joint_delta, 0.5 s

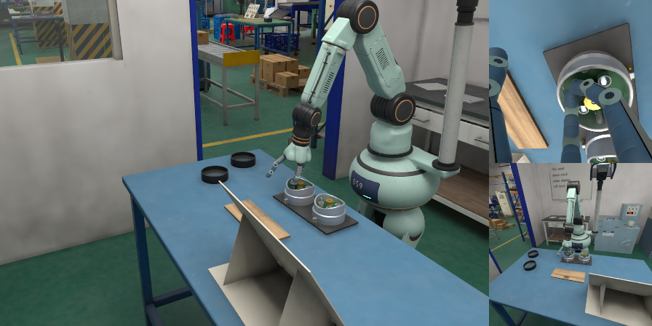R joints 4 21 132 -23 16 -115, 382 -59 78, 12 -13 -99, -67 72 -17, 50, tips 0 -85 146, 6 4 147, -5 5 147. Torso joints 312. Base. Camera 1200 1089 749, -44 -81 -39, -88 48 0

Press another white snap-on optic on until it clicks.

R430463501509548558499t500500500i500499499m500499499 B500500500
